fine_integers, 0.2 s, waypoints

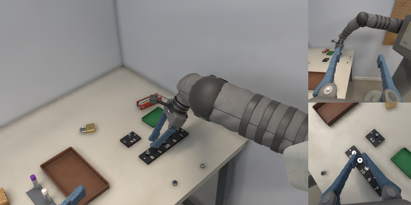R 682 -247 49, 29 44 -85, 84 -54 0, 15. L 420 143 319, -3 -100 -7, -100 3 -8, 124. Camera 63 299 902, 58 -52 -63, -70 -72 -5
68183,-24690,4931,-24522,-13332,-7113,1525,41968,14310,31925,11950,-13359,12153,12400

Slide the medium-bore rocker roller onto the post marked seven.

68156,-25779,6060,-24882,-12798,-7100,44,41972,14312,31930,11951,-13361,12159,12400
